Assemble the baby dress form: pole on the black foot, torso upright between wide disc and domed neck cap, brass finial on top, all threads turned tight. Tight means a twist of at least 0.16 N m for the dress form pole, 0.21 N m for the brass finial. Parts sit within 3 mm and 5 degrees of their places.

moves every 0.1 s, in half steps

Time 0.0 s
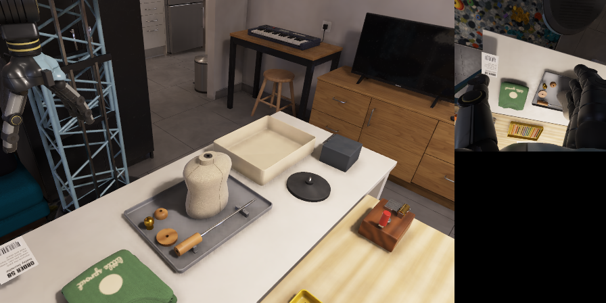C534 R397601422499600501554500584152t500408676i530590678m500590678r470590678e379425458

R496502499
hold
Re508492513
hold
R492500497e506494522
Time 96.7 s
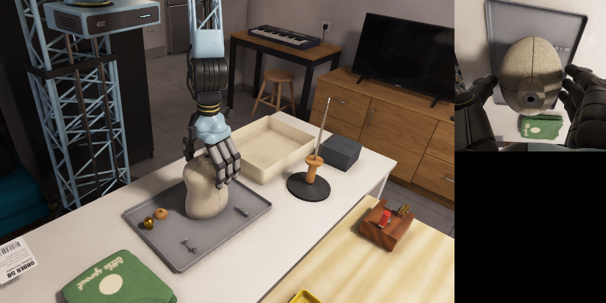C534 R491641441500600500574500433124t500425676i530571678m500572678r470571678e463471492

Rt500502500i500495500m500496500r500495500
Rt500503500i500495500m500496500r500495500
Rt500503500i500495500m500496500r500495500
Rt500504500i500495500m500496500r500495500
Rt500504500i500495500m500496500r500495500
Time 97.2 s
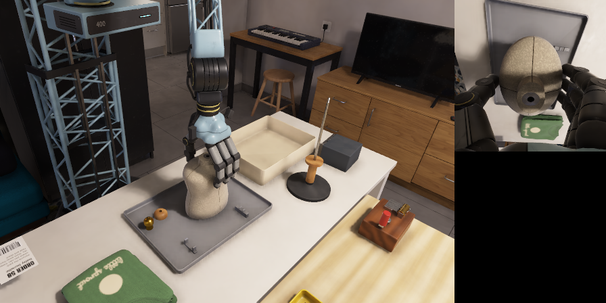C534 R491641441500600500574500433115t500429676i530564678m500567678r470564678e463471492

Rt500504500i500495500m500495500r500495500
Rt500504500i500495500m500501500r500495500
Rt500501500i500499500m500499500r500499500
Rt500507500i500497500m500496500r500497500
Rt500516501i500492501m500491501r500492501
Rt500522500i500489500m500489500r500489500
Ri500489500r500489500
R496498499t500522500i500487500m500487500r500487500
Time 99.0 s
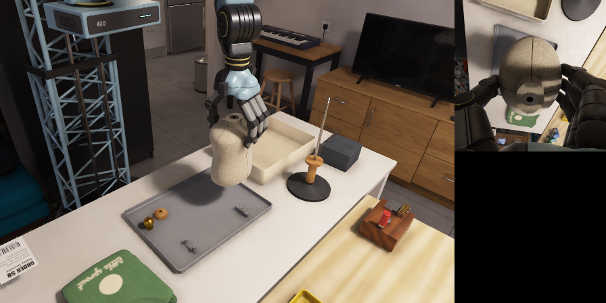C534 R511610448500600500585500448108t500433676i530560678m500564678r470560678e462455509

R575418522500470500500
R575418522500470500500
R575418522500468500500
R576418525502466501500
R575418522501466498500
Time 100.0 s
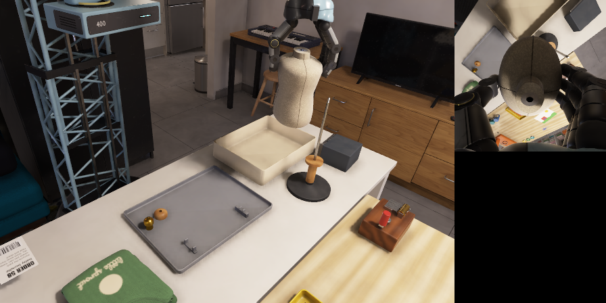C534 R552567461500600500600500504108t500433676i530560678m500564678r470560678e461447523

R574416521500470500500
R572420520500472500500
R574424521501476498500
R571440521501480498500
R563464518501484498500
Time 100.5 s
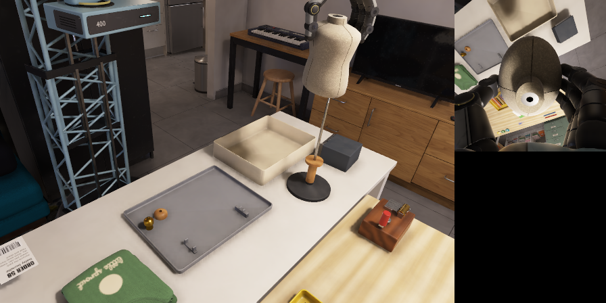C534 R571548467500600500596500526108t500433676i530560678m500564678r470560678e466452523

R547496514500488500500
R523522506
R503532500501496498500
R494526498
R494514495
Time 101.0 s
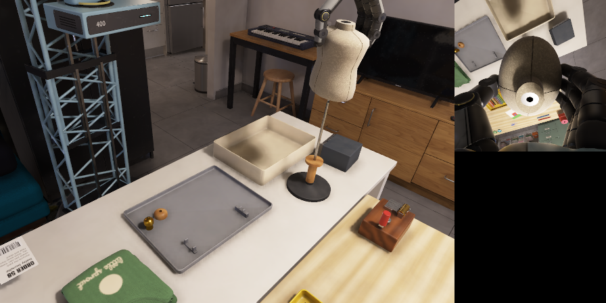C534 R576554468500600500595500531108t500433676i530560678m500564678r470560678e470458522

R497506498
hold
hold
hold
hold
hold
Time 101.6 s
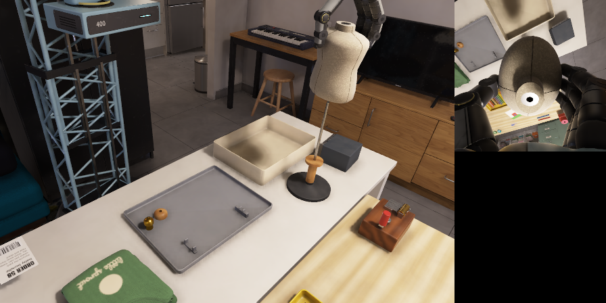C534 R577554468500600500595500531108t500433676i530560678m500564678r470560678e470458522

R494498498
hold
R495496496
R495498496
hold
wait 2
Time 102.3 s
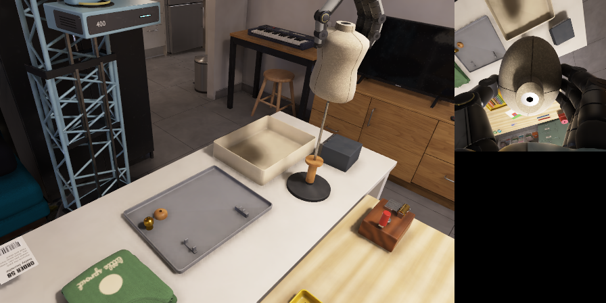C534 R577554468500600500595500531108t500433676i530560678m500564678r470560678e470458522

R496504499
R497508498
R498510499
R497510498
R496510499
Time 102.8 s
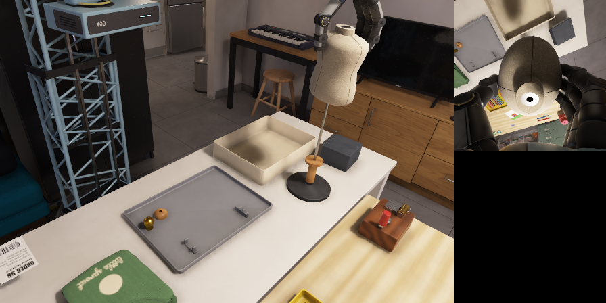C534 R577556468500600500595500531108t500433676i530560678m500564678r470560678e471459522

R494510498
R496510499
R497510498
R497508498
R494508498
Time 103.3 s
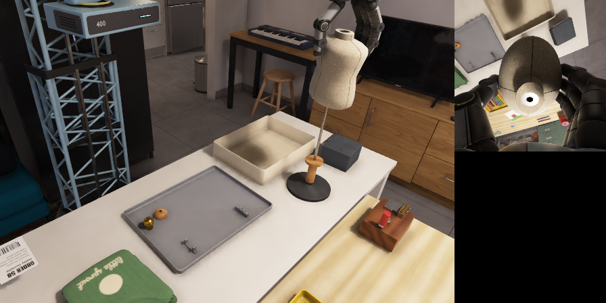C534 R577559468500600500595500531108t500433676i530560678m500564678r470560678e471460521

R494510498
R494510498
R495510496
R495510496
R494510498
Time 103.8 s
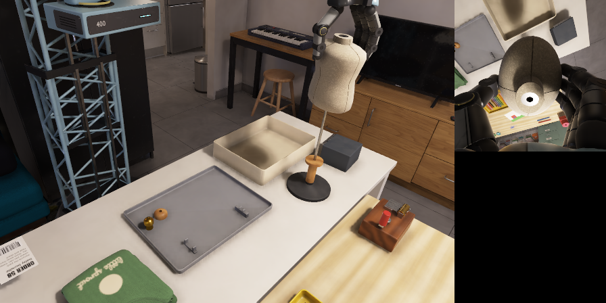C534 R577562468500600500595500531108t500433676i530560678m500564678r470560678e472460521

R494508498498500499500
hold
hold
hold
hold
R496508499e548564512
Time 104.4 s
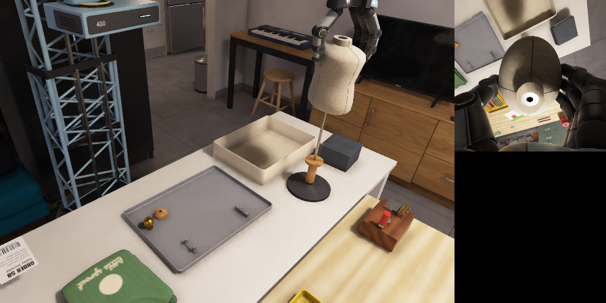C534 R577563468500600500595500531108t500433676i530560678m500564678r470560678e472460522

R496520499
R496536499
R497544498
R495556496
R495564496
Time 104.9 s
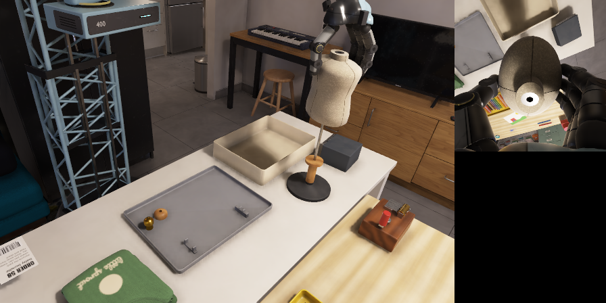C534 R577574468500600500595500531108t500433676i530560678m500564678r470560678e474464522

R497574498
R497580498
R496582499
R496582499
R496580499
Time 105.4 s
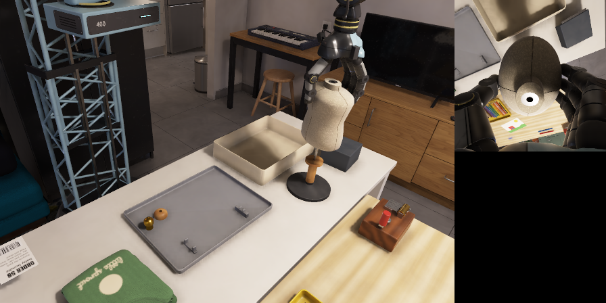C534 R577595468500600500595500531108t500433676i530560678m500564678r470560678e479473519

R495576496
R495566496
R497556498e543586512
R496544499e541580515
R496532499
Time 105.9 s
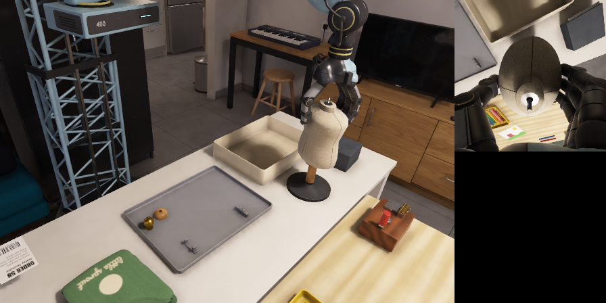C534 R577610468500600500595500531108t500433676i530560678m500564678r470560678e483482518

R494520498
R494512498
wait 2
R497502498
hold
Rt500519500i500494500m500488501r500494500
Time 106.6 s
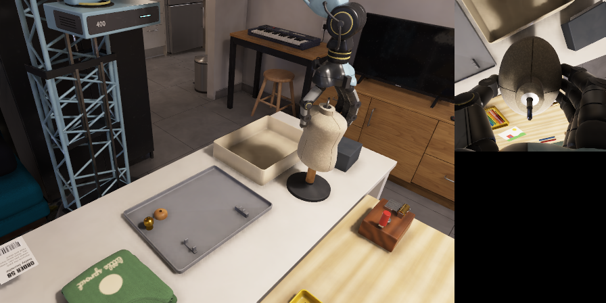C534 R577612468500600500595500531108t500433676i530560678m500564678r470560678e484483518

Rt500512502i500499501m500493502r500499501
Rt500497504i500520500m500506503r500520500
Rt500480501i500541494m500513502r500541494
R497504498t500475499i500555482m500524499r500555482
Ri500537485r500537485
Rt500490499i500521488r500521488
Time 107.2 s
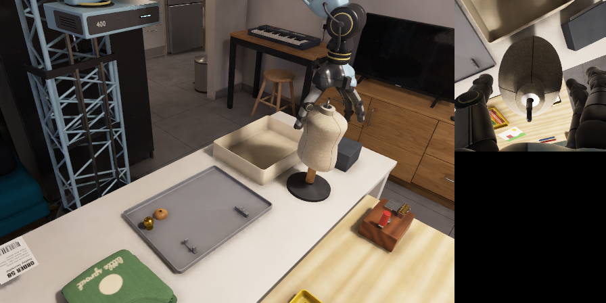C534 R577613468500600500595500531152t500412677i530613666m500587679r470612666e484484518

Rt500497499i500510492r500510493
Rt500497499i500508493r500508493
Rt500500499m500499500
R496490499t500504500m500495500r500503497
R496476499t500508500m500492500
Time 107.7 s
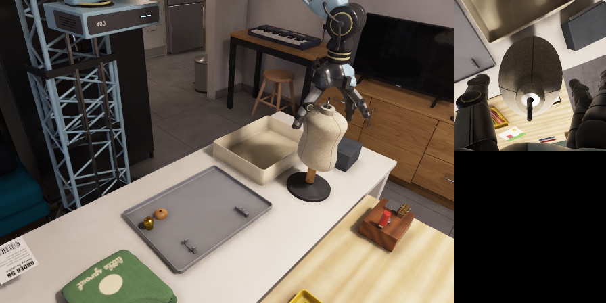C534 R577612468500600500595500531152t500409676i530624657m500588679r470624657e483483518

R495456496t500510500m500490500
R495440496t500510499m500490499
R495418496t500509499m500490499
R496404499t500507499m500490499
R497392498502502501500t500506500m500490500
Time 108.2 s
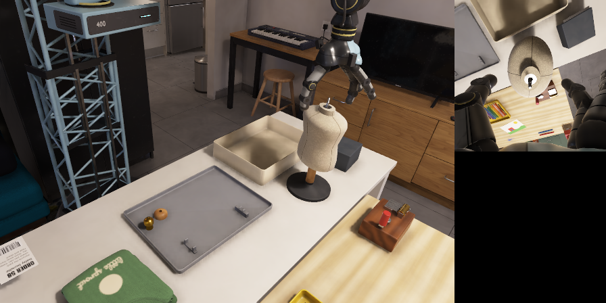C534 R577595468501600499595500531124t500424676i530624657m500571678r470625657e479473519

R492392497t500506500m500489500
R471408489t500507500m500489500e508502520
R446438483t500508500m500488500
R424488475t500508500m500489500
R410532467t500509500m500488500
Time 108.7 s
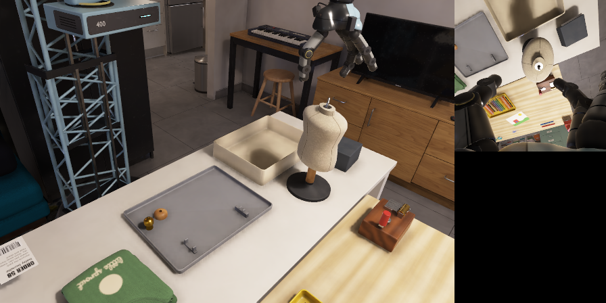C534 R568576466500600500595500530098t500433676i530625657m500555678r470625657e471459521

R404562466t500509500m500488495
R406566469500502500500t500509500m500488490
R408566471t500509500m500489486
R406566469t500509500m500496493
R406570469t500509499m500496493
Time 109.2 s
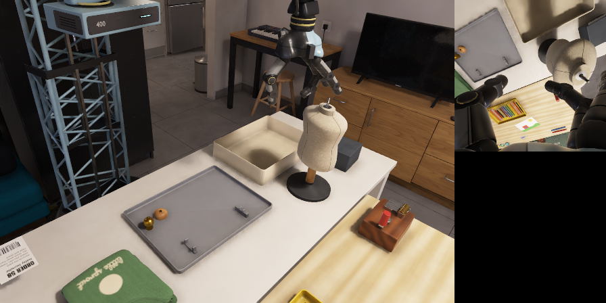C534 R545593458500600500596500530068t500445676i530624657m500537665r470625657e464454515

R406568469t500510494m500498495
R406566469500502500500t500511489e522530494
R408566471t500511485
R408568471t500509491i500500501m500497498r500500501
R406570469t500507501i500497503m500491497r500496504
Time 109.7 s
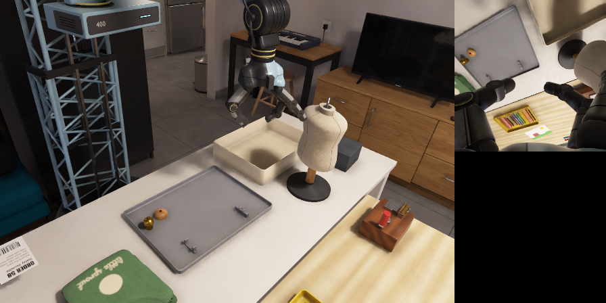C534 R524608452500600500596500529051t500461664i530625656m500535660r470625657e460455506

R406570469t500498501i500500501m500501500r500500501
R408568471500502500500t500500495m500503501
R408566471t500499494
R407568472
R406568469r500501499
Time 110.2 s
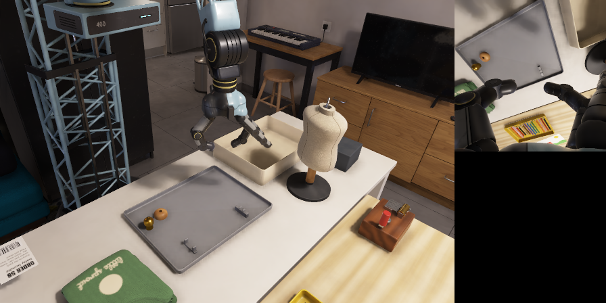C534 R499627443500600500596500528047t500463658i530624657m500534660r470623658e454461491

R408568471
R405568471500502500500
R408568471r500502498
R406570469
R408568471
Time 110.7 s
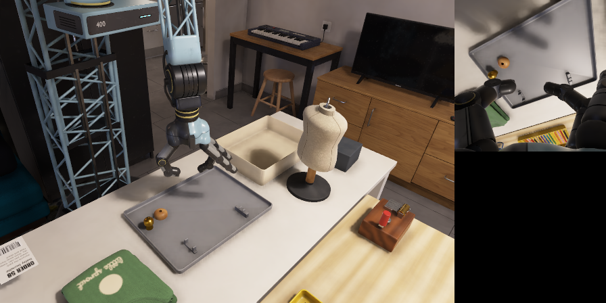C534 R476645436500600500596500527048t500463658i530624657m500534660r470623659e445470474

R411564473
R419560476500500500500r500503497
R435554481
R452548485
R471538492
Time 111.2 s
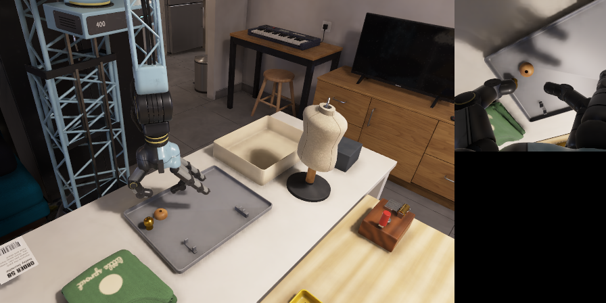C534 R458659430500600500596500527048t500463658i530624657m500534660r470622659e435481460

R488528496
R496516499
hold
hold
hold
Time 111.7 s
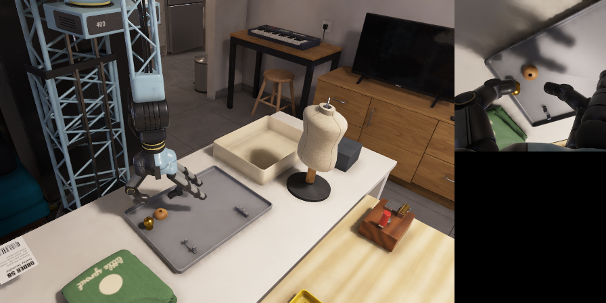C534 R457662430500600500596500527048t500463658i530624657m500534660r470622659e434484458

hold
hold
R497504500
hold
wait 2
R498516499e568512536
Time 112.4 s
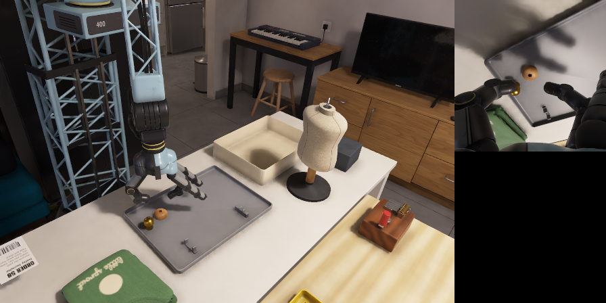C534 R457663430500600500596500527048t500463658i530624657m500534660r470622659e434484458

R500532497e568524532
R500546497e564538524
R496552495e559544520
R496546495e558538522
R496540499e557532524
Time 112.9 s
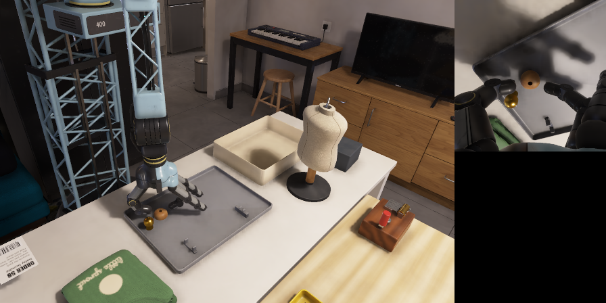C534 R457674429500600500596500527048t500463658i530624657m500534660r470622659e437493456

R498526499e555520527
R497518500e555516530
R497510500e553504533
Re553502533
R497502500
hold
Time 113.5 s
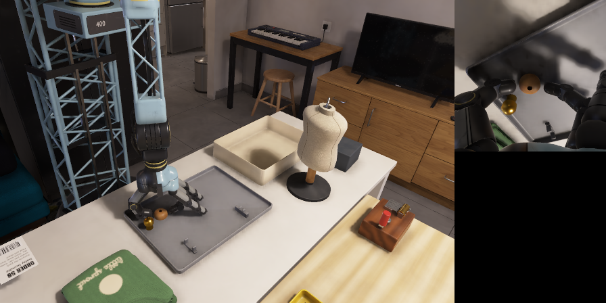C534 R457677429500600500596500527048t500463658i530624657m500534660r470622659e438496455

Rt500502499m500498500r500502498
Rt500505499m500495500
hold
Rm500495500r500503497
Rt500504500m500495500
Rt500505500m500495500
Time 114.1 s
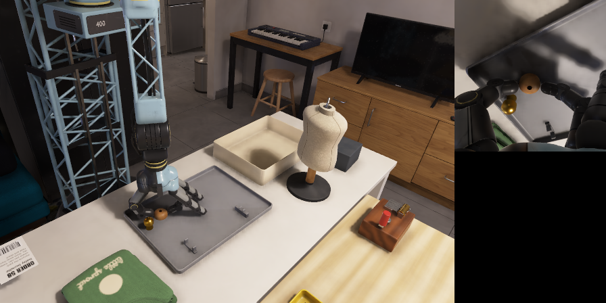C534 R457677429500600500596500527037t500468657i530624657m500528660r470621660e438496455

Rm500495500
Rt500501500m500495500
Ri500499500m500498499r500503497
Rt500502499i500495504m500496498r500501499
Ri500493506r500498501
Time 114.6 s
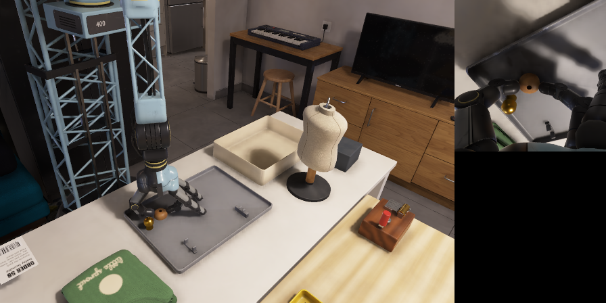C534 R457676429500600500596500527032t500470658i530621659m500525660r470620662e438496455

R496496499t500504499m500495499r500497502
R496486499i500493506r500498501
R497470498i500492506r500501500
R497456500t500505498i500493505m500493497r500501499
R500438500500498500500i500494504m500492497r500500499
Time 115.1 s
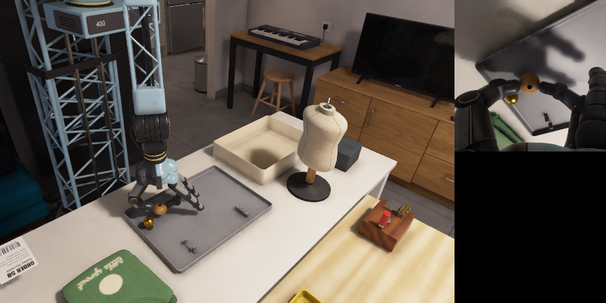C534 R457669429501600500596500527031t500470658i530611668m500525660r470613666e437491456

R505424504500496500500t500506497i500493504m500491496r500495503
R517410510502492501500i500493505r500492505
R533406519502490501500i500492504r500492505
R555410527502488501500t500506498i500494503r500492505
R569420535502488501500i500498501r500492504
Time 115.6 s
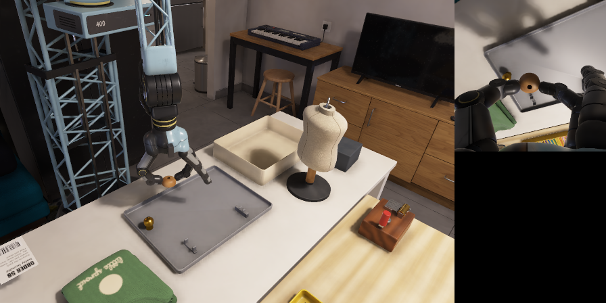C534 R466646434500600500594500535031t500470658i530601674m500525660r470603672e438471468

R581432538502486501500i500496502
R586442542502486501500i500495502r500495502
R586446545500486500500i500496502r500495502
R586448545500484500500i500497501
R589448544500482500500
